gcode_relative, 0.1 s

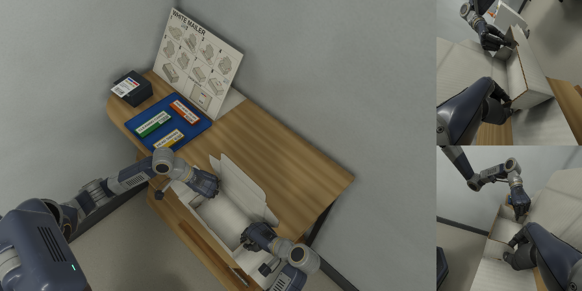R 506 -123 892, -21 32 -92, 21 94 28, 0, tips 15 40 123, 17 53 125, 7 45 63, -10 43 55, -22 41 51. L 555 86 883, 43 1 -90, -21 97 -9, 0, tips 10 -42 122, 16 -53 126, 6 -45 63, -10 -43 56, -22 -41 51. Base. Camera 138 -393 2019, 41 43 -80, 73 -68 0

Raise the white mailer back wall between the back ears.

T1 G91 G1 X1.0 Y1.9 Z-0.9 A1.6 B0.2 C-0.1 S0.0
